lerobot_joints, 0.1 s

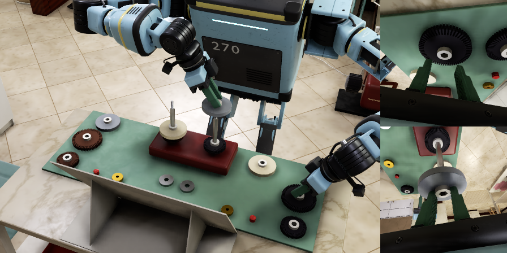R joints 123 28 -88 108 -67 67 -23, 409 17 1097, -10 48 -87, -98 -21 0, 24. L joints 96 60 -85 93 -68 76 -83, 473 286 918, -16 -48 -86, 94 -34 2, 40. Torso joints 450. Camera 1331 299 1819, -71 -28 -65, -36 93 0
{"right_j1.pos": 123.0, "right_j2.pos": 27.6, "right_j3.pos": -87.7, "right_j4.pos": 107.6, "right_j5.pos": -66.5, "right_j6.pos": 66.8, "right_j7.pos": -23.4, "right_grip.pos": 22, "left_j1.pos": 96.4, "left_j2.pos": 60.5, "left_j3.pos": -84.5, "left_j4.pos": 93.3, "left_j5.pos": -67.5, "left_j6.pos": 76.2, "left_j7.pos": -82.6, "left_grip.pos": 37, "t1.pos": 449.7}

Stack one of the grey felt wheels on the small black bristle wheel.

{"right_j1.pos": 123.0, "right_j2.pos": 27.7, "right_j3.pos": -87.6, "right_j4.pos": 107.6, "right_j5.pos": -66.5, "right_j6.pos": 66.9, "right_j7.pos": -23.5, "right_grip.pos": 0, "left_j1.pos": 96.3, "left_j2.pos": 60.8, "left_j3.pos": -84.6, "left_j4.pos": 93.5, "left_j5.pos": -67.5, "left_j6.pos": 76.2, "left_j7.pos": -82.7, "left_grip.pos": 37, "t1.pos": 449.7}
